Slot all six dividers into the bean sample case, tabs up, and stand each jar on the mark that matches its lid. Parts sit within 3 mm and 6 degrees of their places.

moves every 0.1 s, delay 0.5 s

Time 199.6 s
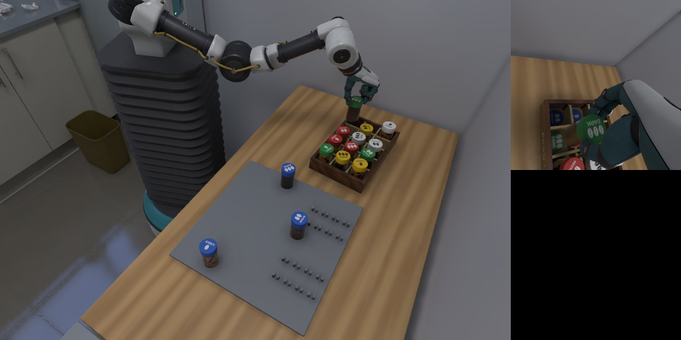C546 R576648464500600500595500530035t515521624i524570625m506571625r490542556l478542551e482622479

hold
R499509502
R500522503
R500534503
R500535502
R499534502
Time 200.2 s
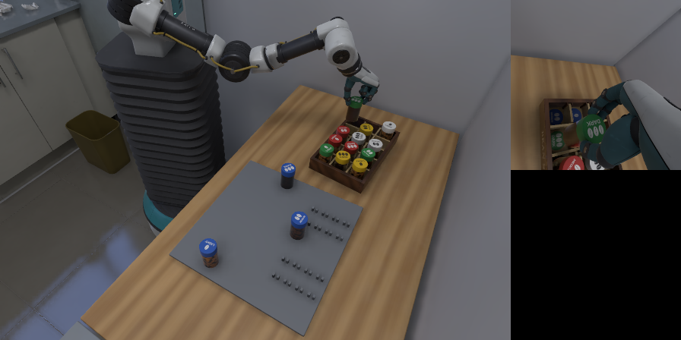C546 R576648464500600500595499530035t515521624i524570625m506571625r490542556l478542551e482622479

R499529501
R499522501
R499516501
R499507501
hold
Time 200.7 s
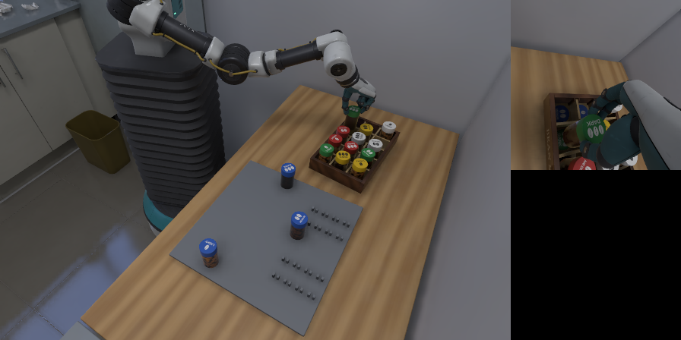C546 R576659464500600500595500530035t515521624i524570625m506571625r490542556l478542551e480625479

hold
R499500501t501509499i500496499m499495499r500501500
R499499501t500503500i500499500m500498500
Rt500499500i500501500m500501500r500499500
R499497501t500497500i500504500m500503500r500499500
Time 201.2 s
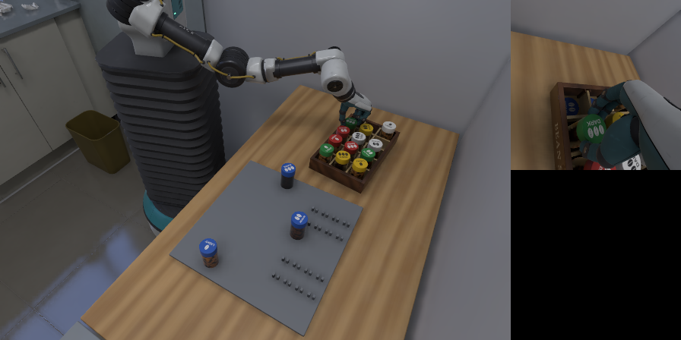C546 R576669464501600500595499530035t515521624i524570625m506570625r490542556l478542551e479627479

R499489501t500495500i500505500m500505500
R498478499t500494500i500507500m500508500r500500503l501498502
R494470491500502500500t500498500m500505500r500499504l501498505
R487472479500503500500i500503500r500499508l500499504
R479480464500505500500l500499503
R474488453500505500500
R470494445500506500500r500500502l500500502
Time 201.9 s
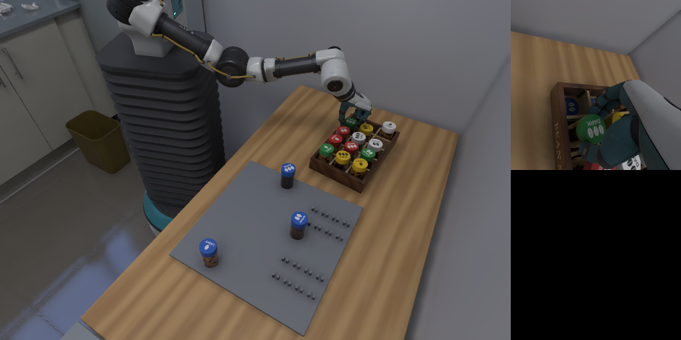C546 R576669464500600500595500530041t515517624i524574625m506573626r490541556l478542551e479627479

R468497442500506500500l500500502
R467498442500507500500r500500501
R468498442500507501500l500500502
R468498441500507501500
R468498441500506500500
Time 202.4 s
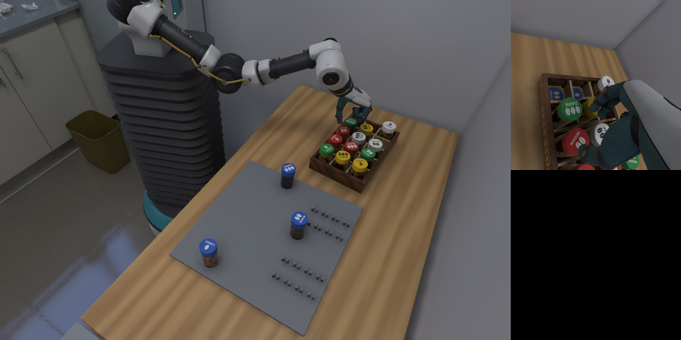C546 R570658452501600500597499525048t515515624i524578625m506578626r490540564l479539556e475630472

R467498441499506500500l501500501
R468498442499507500500
R469498443500507500500
R469498443500506500500
R470498447500506500500
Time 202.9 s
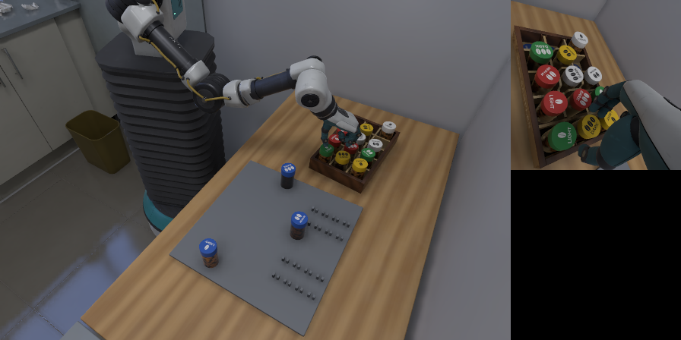C546 R554658423500600500599500514048t515515624i524578625m506578626r490540566l478539559e464634453

R472499451500506500500
R476499458500505500500
R479499463499504500500
R483500469499503500500
R485501474499503500500
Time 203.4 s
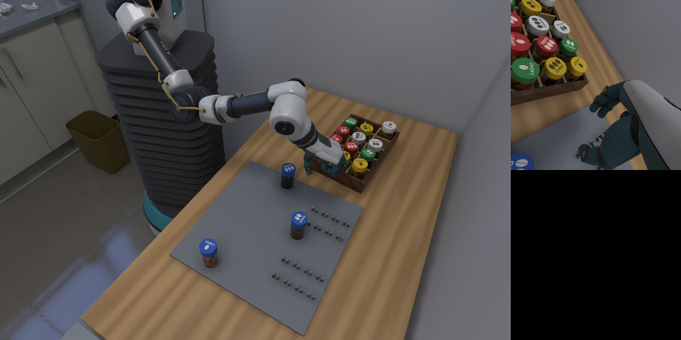C546 R539658394500600500600500503048t515515624i524578625m506578626r490540566l479539560e451631435

R488502480500503500500
R490503485
R494502493
R497500498
hold
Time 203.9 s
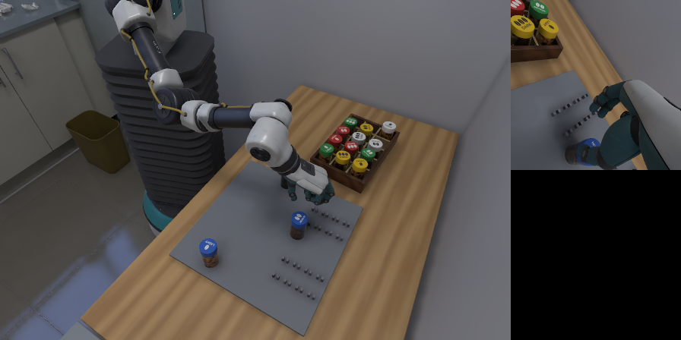C546 R528659373500600500600500495048t515515624i524578625m506578626r490540566l479539560e445624425

R499498502
hold
R499502502
R499509502
R499515502
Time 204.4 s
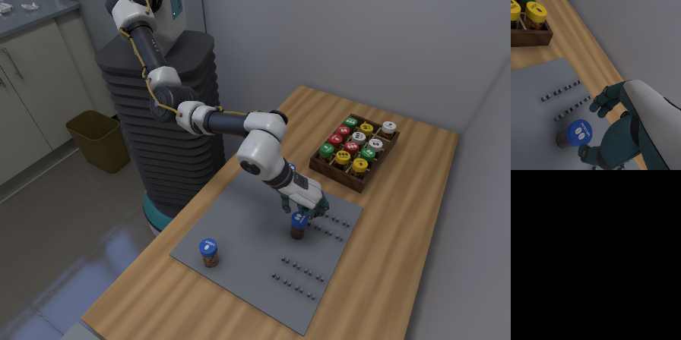C546 R524661367500600500600500493048t515515624i524578625m506578626r490540566l479539560e445621423

R499517502
R499514501
R499511501
R499506501
R499502502
hold
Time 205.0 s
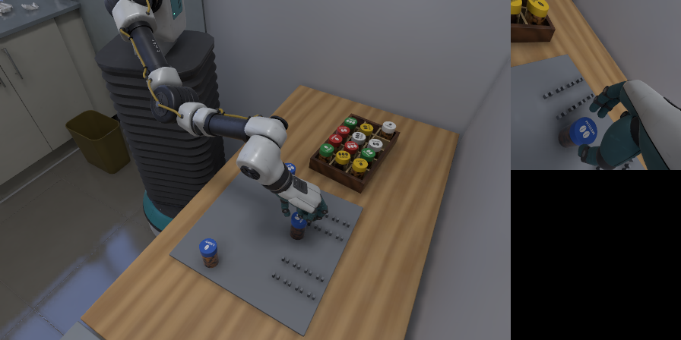C546 R524665367500600500600500493048t515515624i524578625m506578626r490540566l479539560e445622424

hold
hold
hold
hold
R499497502
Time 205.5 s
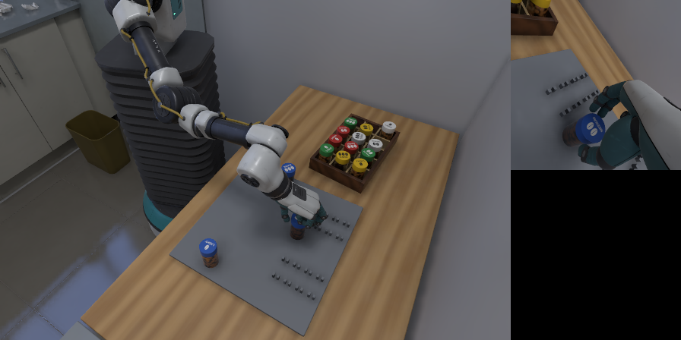C546 R524670367500600500600500493048t515515624i524578625m506578626r490540566l479539560e446623425

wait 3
Rt500505500i500495500m500494500
hold
R498498502t500505500m500494500
Rt500504500i500495500m500494500
Rt500504500m500494500
Rt499499500i500496500m500499499
Rt500503499i499500500m500498499
Rt500508499i499499500m500496499r500500499l500500499
Rt501513498i499497500m500494499r500500497l500500497
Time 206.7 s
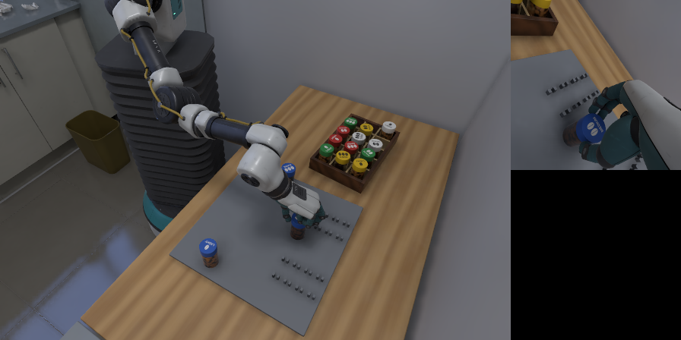C546 R524670367500600500600500493039t515519624i524574625m506573626r490540566l479539560e446623425

R499496501t501513498i500495499m500494498
R499487502i500494499m500492498r500500497
R500476503t500512498r500500497l501501498
R503464509i499494499l501501498
R507459517r500500497l501501498
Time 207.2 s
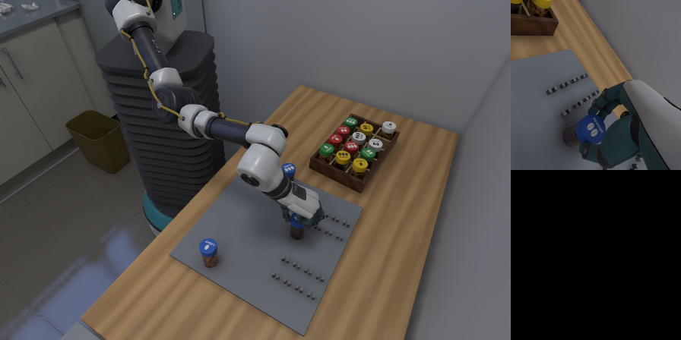C546 R524670367500600500600500493036t515520624i524571625m506571626r490540566l479539560e445623425

R514460530r500500497l500500498
R521465542
R528474554r500501497l500500498
R531482559500499500500
R532491561
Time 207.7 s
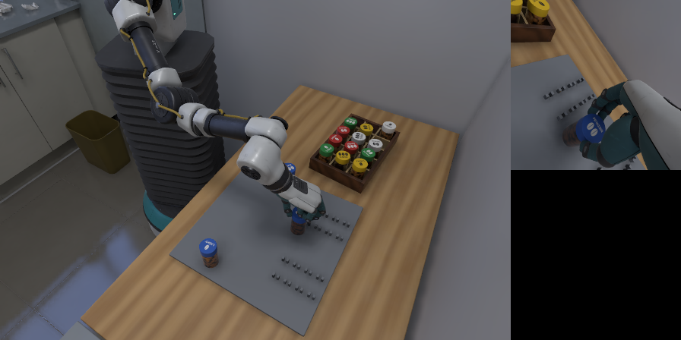C546 R525663368500600500600500493035t515521625i524571625m506570626r490540561l479540555e445623424

R533495562r499501499l500501499
R532497562
R532497562500499500500
R532498563r500502499l500501499
R533498562
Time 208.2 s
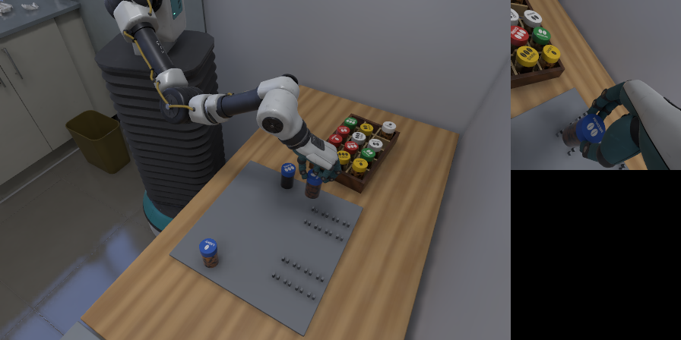C546 R536649387500600500600500493035t515521625i524570625m506570626r491541557l479540553e450627431

R533498562500499500500
R533498562
R532498561
R531498560
R529498557
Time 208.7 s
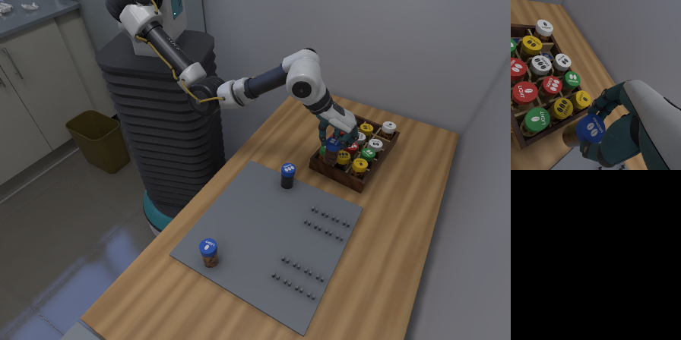C546 R552648417500600500600500494035t515521625i524570625m506570626r490542556l478542551e464632451

R527498553500499499500
R524498546
R521498541
R518498536
R515498530500500500500
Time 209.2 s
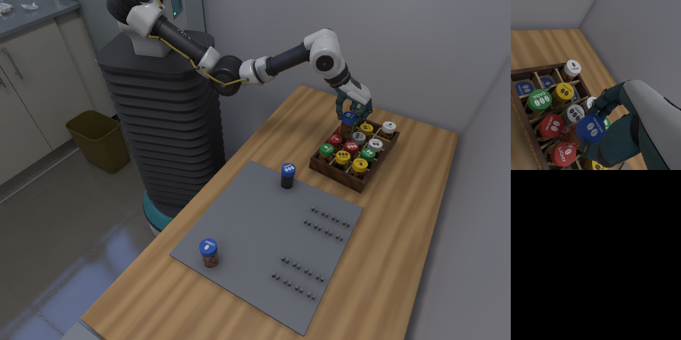C546 R568648446500600500600500495035t515521625i524570625m506570626r490543556l478542551e476629473

R512498524
R509498519
R504499511
hold
hold
